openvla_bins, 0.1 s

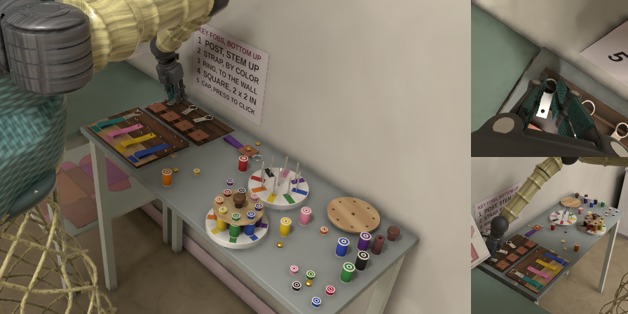R -220 -233 1832, 11 62 78, 86 34 -39, 20. Base. Camera 905, 7 -82 -57

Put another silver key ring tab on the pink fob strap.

128 127 127 128 128 128 42 128 128 128
